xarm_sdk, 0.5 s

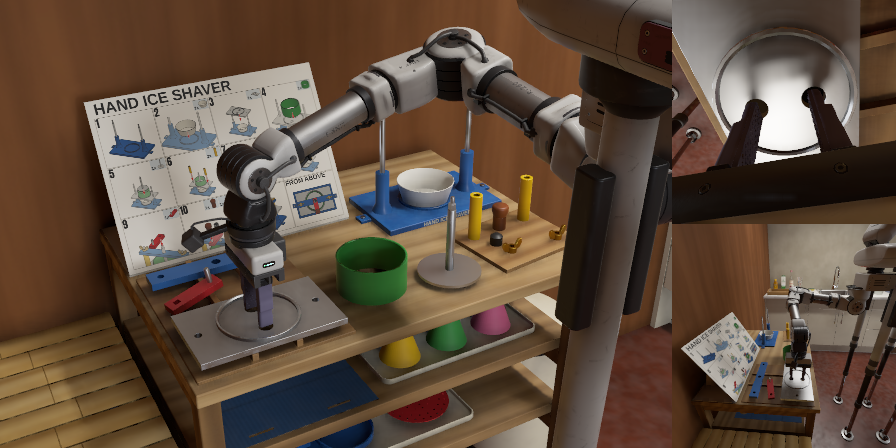R 564 376 44, 1 0 -100, 100 5 1, 44. Camera -430 697 740, 80 -36 -47, -43 -90 -2
arm.set_servo_cartesian([564.2, 376.1, 43.6, 179.7, 0.1, 92.8])
arm.set_gripper_position(339)

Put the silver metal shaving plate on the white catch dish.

arm.set_servo_cartesian([564.5, 375.7, 30.8, 179.6, 0.0, 92.7])
